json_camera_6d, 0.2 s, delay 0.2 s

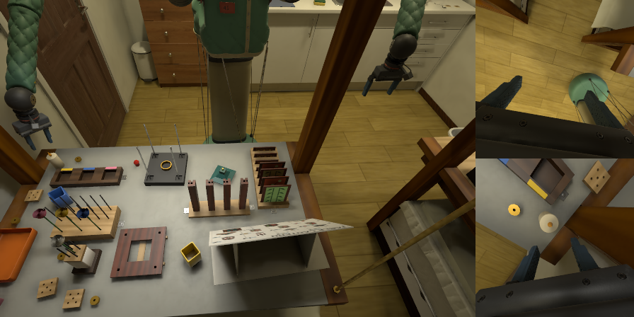R -837 -64 1054, -14 75 65, -52 50 -69, 55. L 625 -296 1106, -3 63 78, -99 8 -10, 110. Base. Camera 937, 3 -63 -78
{"right": {"position": [-0.837, -0.064, 1.054], "rotation": [0.839, 0.439, -0.321, -0.524, 0.499, -0.690], "gripper": 0.055}, "left": {"position": [0.625, -0.296, 1.106], "rotation": [0.125, 0.774, -0.621, -0.992, 0.078, -0.103], "gripper": 0.110}, "base": [0.000, 0.000, 0.000]}

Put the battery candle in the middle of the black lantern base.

{"right": {"position": [-0.816, -0.045, 1.042], "rotation": [0.483, 0.691, -0.538, -0.850, 0.220, -0.479], "gripper": 0.056}, "left": {"position": [0.625, -0.296, 1.106], "rotation": [0.125, 0.774, -0.621, -0.992, 0.078, -0.103], "gripper": 0.110}, "base": [0.000, 0.000, 0.000]}
